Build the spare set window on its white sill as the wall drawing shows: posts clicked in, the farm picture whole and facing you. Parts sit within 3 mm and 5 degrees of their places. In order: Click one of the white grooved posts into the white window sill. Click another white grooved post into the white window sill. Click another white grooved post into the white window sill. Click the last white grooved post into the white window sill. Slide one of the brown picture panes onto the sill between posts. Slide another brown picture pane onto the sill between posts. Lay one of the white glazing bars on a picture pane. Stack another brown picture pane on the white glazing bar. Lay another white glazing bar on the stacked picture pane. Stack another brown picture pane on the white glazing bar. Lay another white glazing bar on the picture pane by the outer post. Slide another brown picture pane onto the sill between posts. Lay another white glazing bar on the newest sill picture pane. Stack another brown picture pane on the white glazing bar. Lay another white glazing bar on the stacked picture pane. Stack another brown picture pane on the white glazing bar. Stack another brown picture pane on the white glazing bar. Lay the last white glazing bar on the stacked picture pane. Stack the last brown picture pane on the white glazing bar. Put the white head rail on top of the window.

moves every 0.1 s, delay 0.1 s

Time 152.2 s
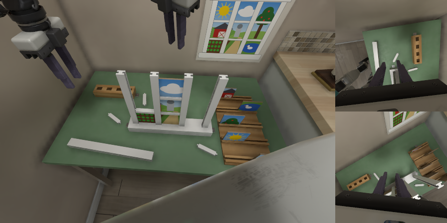C553 R513568375510597521571508430030e569506320 L423583345500600500508500600040e407515272 E480553

R513547522494510504500
R508552514495510504500
R504555507495509504500
R501556502495508504500
R499556499496507504500
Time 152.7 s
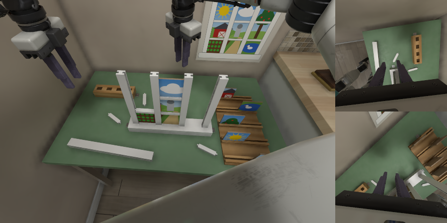C553 R517596382505600508557503418030e567522324 L423583345500600500508500600040e407515272 E480553

R498555498496507504500
R499549499496507503500
R499542499497506502500
R499529499498504502500
R499518499499502502500
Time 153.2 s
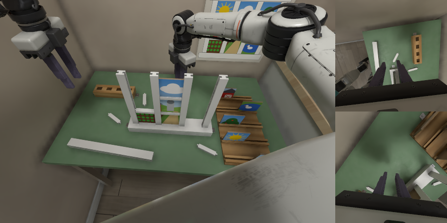C553 R517621381501600500547500412030e564536325 L423583345500600500508500600040e408515272 E480553

R499508500500501501500
R500502500
hold
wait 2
B500500499
B501500493
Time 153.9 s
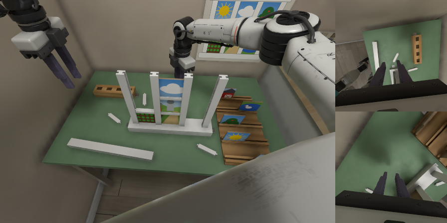C553 R517623381500600500546500411030e564537325 L423583345500600500508500600040e408515272 E480553

B503500480
L501500501 B504500466
R502501501 L502500501500500501500 B505500454
B506500443
L501500501 B508499435
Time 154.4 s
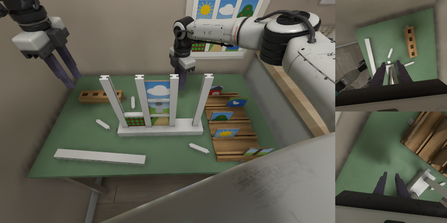C553 R517623382500600500546500411030e564537325 L423583345500600500508500600040e408515272 E480553

R501500500 B508499430
B508499427
B508500427
B508500431
B507500437
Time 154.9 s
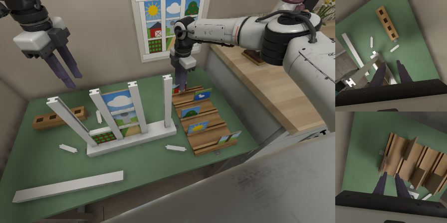C553 R517623381500600500546500411030e564537325 L424583346500600500508500600040e408515272 E480553

B506499445
R500500499 B505500455
L499499499 B504500468
R499500500 B502500482
R498500500
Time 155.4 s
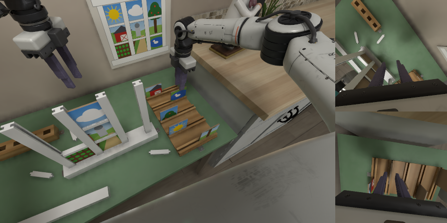C553 R517623381500600500546500411030e564537325 L423583345499600500508500600040e408515272 E480553

L499500499
hold
R500500500
hold
hold
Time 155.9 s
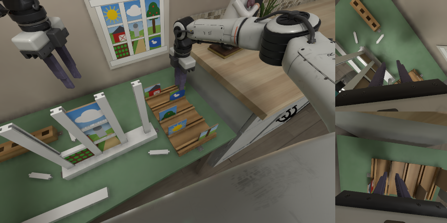C553 R517623381500600500546500411030e564537325 L423583345500600500508500600040e408515272 E480553

hold
E506500
E527500
E559500
E588500
E604500
E598500
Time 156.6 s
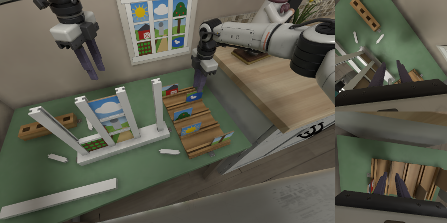C553 R555623372500600500522500402030e586537306 L455583362500600500533500594040e421515295 E495553

E573500
hold
hold
hold
hold
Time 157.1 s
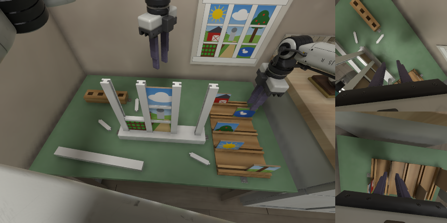C553 R595623349500600500491500400030e604537277 L497583370500600500560500580040e444515316 E513553

hold
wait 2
R498505501
R496511502500499500500
R496516503
R497517503500500500470
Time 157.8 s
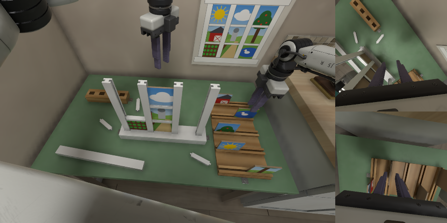C553 R595626349500600500491500400030e602540278 L497583370500600500561500579040e444515317 E513553

R499514501500500500500
R500509500
R500505500
hold
hold
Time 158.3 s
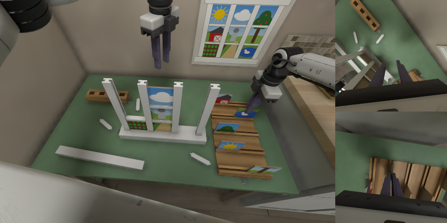C553 R594631350500600500491500400005e601542278 L497583370500600500561500579040e444515317 E513553

hold
hold
R500495500 L500496495501502501460
R500485500 L500491487503504502500
R500467500 L499482476505507504500
R500454499 L498475465506511505500
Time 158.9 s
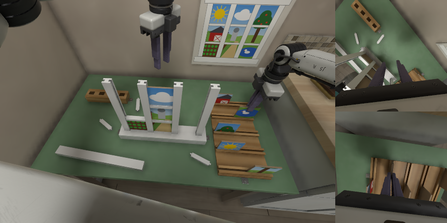C553 R594624350500600500492500400005e603538277 L497579364497600505566499575040e439510315 E513553

R500447499 L499472459507513506500
R498445499 L499472456507513506500
R495445498 L497475454507514506500
R491446497 L495480452508515506500e487475485
R484447495 L494491450508515506500e489479486
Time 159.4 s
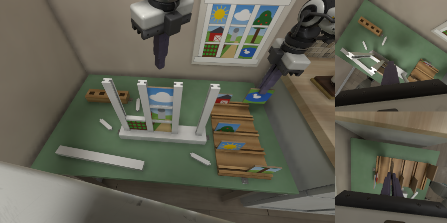C553 R592595349500600500491500400005e605524275 L496565340490597523583496555000e429496308 E513553

R479449493 L494502450507516506500e493485489
R472454491 L499517455506516505500
R467458490 L505530462505516504500
R462463488 L513540472504515503500
R458468486e488479501 L519546482504513503500
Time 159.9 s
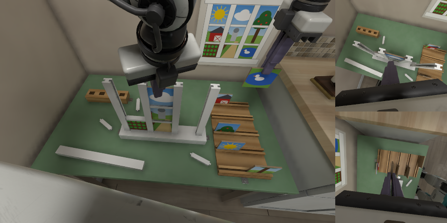C553 R576570344500600500491500400005e602511274 L497576318491592539596498528000e432493307 E513553

R455472485e486480501 L524548490504512502500
R454475485e484483503 L526548495503512501500
R453476485e482485504 L527547499503511500500
R452477485e480485504 L528547502503510500500
R452478484 L529546504503510500500
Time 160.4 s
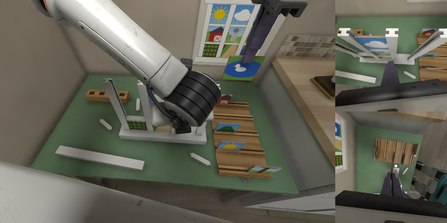C553 R550555336500600500491500400005e593502275 L511603315497589546600500507000e454505312 E513553

R452479484 L528544506503510500500
R451483484 L523537507502509500500
R454489485 L518528508502507500500
R465501489 L511516510503505499500
R478512493 L506507511504503499500
